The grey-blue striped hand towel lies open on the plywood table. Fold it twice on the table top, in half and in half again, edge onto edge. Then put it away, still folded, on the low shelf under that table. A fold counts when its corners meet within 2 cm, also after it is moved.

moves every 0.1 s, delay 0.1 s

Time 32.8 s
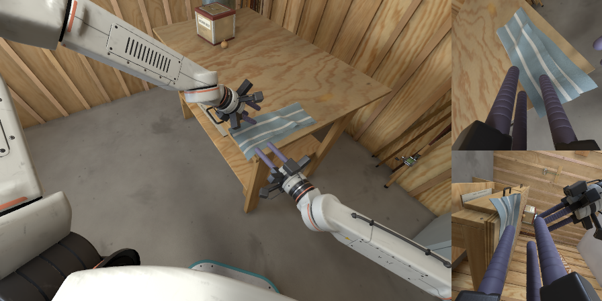C554 R531630349450509586423450460038e641620235 L527619378562570535513535407040e420514319

R491501506 L497483504
R490502506 L496483504500499500487
R487503509 L496484503
R484502512e488512516 L496486503
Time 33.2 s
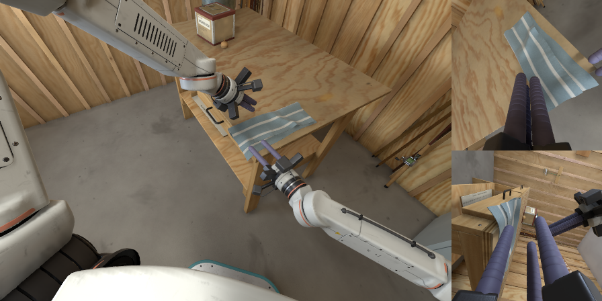C554 R526631353450509586423450461041e638623240 L525612380562570535513535407009e436499307

R487502510e489510513 L498492501
R491502506 L499497499
R496500503
R498499500501500500500
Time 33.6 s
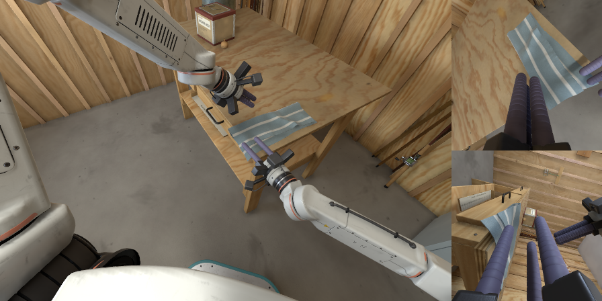C554 R521632357450509586423450461041e634627246 L525609381561571535513535407009e441496302

hold
hold
hold
hold
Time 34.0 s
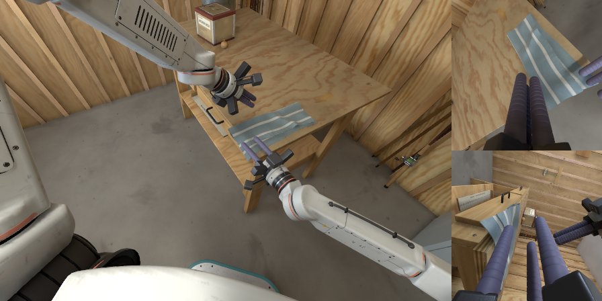C554 R521632357450508586423450460041e634628246 L525609381561571535513535407008e441496302

R501500499
hold
hold
hold
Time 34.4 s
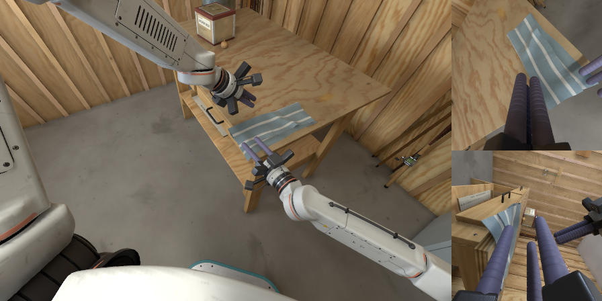C554 R522632357450508586423450460041e634627246 L525609381561570535513535407008e441496302

hold
hold
hold
hold
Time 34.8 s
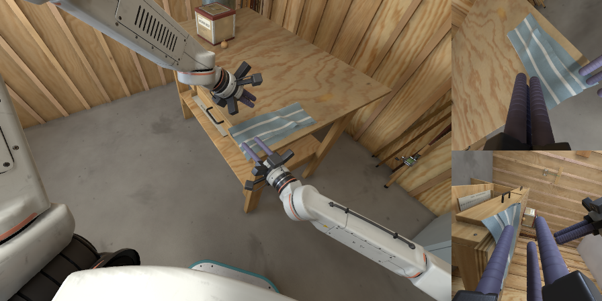C554 R522632357450508586423450460041e634627246 L525609381561571535513535407008e441496302

hold
hold
hold
hold
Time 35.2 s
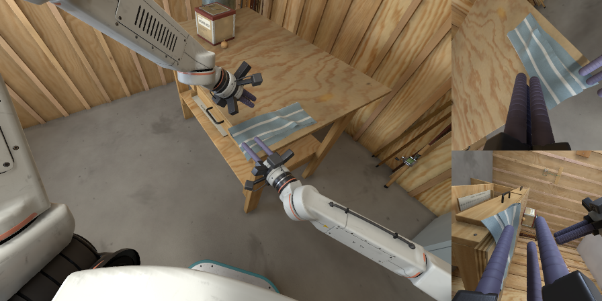C554 R522632357450508586423450460041e634627246 L525609381561571535513535407008e441496302

hold
hold
hold
hold
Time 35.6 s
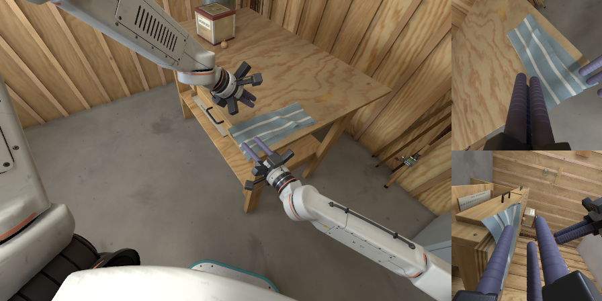C554 R522632357450508586423450460041e634627246 L525609381561571535513535407008e441496302

hold
hold
hold
hold
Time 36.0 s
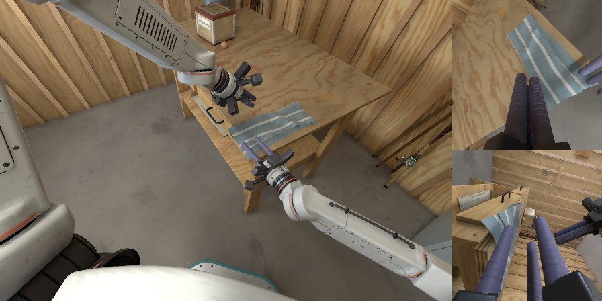C554 R522632357450508586423450460041e634627246 L525609381561571535513535407008e441496302

hold
hold
hold
hold
